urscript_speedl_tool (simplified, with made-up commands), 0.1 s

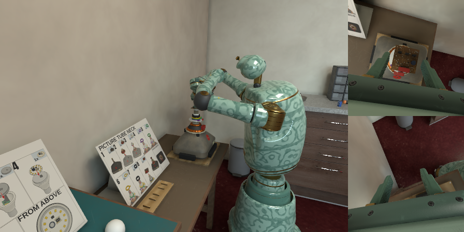R 206 432 1594, 29 87 41, 82 -1 -57, 60. L 146 349 1344, -46 86 20, 38 -1 93, 68. Base. Camera 665, 0 30 95, 100 0 0

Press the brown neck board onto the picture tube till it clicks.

right: speedl(in_tool([0.000, 0.000, 0.000, 0.00, 0.00, 0.00]), a=5)
right: rq_move(116)
left: speedl(in_tool([0.002, -0.052, -0.144, 0.00, 0.00, 0.00]), a=5)
left: rq_move(98)
set_base([0.000, 0.000, 0.00])
